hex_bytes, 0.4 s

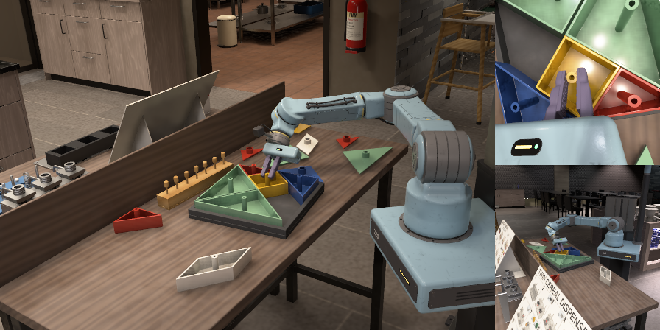R 22 666 1422, -38 67 -64, -85 0 52, 13. Base. Camera 1530, -2 41 91, 100 4 0

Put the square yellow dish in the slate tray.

81580D7F58008008004D2800800800
